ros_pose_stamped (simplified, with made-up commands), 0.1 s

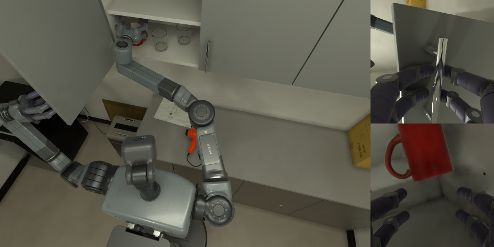R 803 339 1682, 97 23 -11, -20 95 25, 84, tips 22 -52 176, 22 52 176, -22 52 176, -22 -52 176. L 295 484 1632, 49 -87 11, 87 49 -4, 9, tips 22 22 174, 22 -6 173, -22 -14 173, -22 12 173. Camera -90 -166 2297, 51 14 -85, 24 -97 -2
right_pose: {position: {x: 0.8034, y: 0.3392, z: 1.6815}, orientation: {x: 0.008, y: 0.743, z: 0.163, w: 0.649}}
right_gripper: {position: 0.0843}
right_thumb: {thumb_x: 0.0221, thumb_y: -0.0518, thumb_z: 0.1760}
right_index: {index_x: 0.0221, index_y: 0.0516, index_z: 0.1758}
right_middle: {middle_x: -0.0221, middle_y: 0.0516, middle_z: 0.1758}
right_ring: {ring_x: -0.0221, ring_y: -0.0518, ring_z: 0.1760}
left_pose: {position: {x: 0.2948, y: 0.4842, z: 1.6323}, orientation: {x: 0.325, y: 0.584, z: -0.389, w: 0.634}}
left_gripper: {position: 0.0093}
left_thumb: {thumb_x: 0.0221, thumb_y: 0.0221, thumb_z: 0.1738}
left_index: {index_x: 0.0221, index_y: -0.0064, index_z: 0.1731}
left_middle: {middle_x: -0.0221, middle_y: -0.0140, middle_z: 0.1730}
left_ring: {ring_x: -0.0221, ring_y: 0.0117, ring_z: 0.1730}

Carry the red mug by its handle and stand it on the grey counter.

right_pose: {position: {x: 0.8188, y: 0.3404, z: 1.6776}, orientation: {x: 0.021, y: 0.733, z: 0.179, w: 0.656}}
right_gripper: {position: 0.0848}
right_thumb: {thumb_x: 0.0221, thumb_y: -0.0519, thumb_z: 0.1760}
right_index: {index_x: 0.0221, index_y: 0.0520, index_z: 0.1759}
right_middle: {middle_x: -0.0221, middle_y: 0.0520, middle_z: 0.1759}
right_ring: {ring_x: -0.0221, ring_y: -0.0519, ring_z: 0.1759}
left_pose: {position: {x: 0.2947, y: 0.4842, z: 1.6323}, orientation: {x: 0.326, y: 0.584, z: -0.389, w: 0.634}}
left_gripper: {position: 0.0000}
left_thumb: {thumb_x: 0.0221, thumb_y: 0.0059, thumb_z: 0.1672}
left_index: {index_x: 0.0221, index_y: 0.0121, index_z: 0.1614}
left_middle: {middle_x: -0.0221, middle_y: 0.0072, middle_z: 0.1619}
left_ring: {ring_x: -0.0221, ring_y: -0.0095, ring_z: 0.1620}
